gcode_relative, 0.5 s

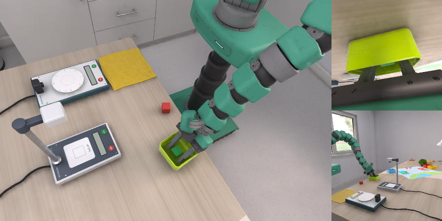R 478 346 22, 64 9 -76, -14 99 0, 46. Camera 691 509 685, -33 -41 -85, -87 48 11

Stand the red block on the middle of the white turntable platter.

G91 G1 X-0.7 Y-1.5 Z24.9 A0.0 B0.0 C-0.5 S46.2
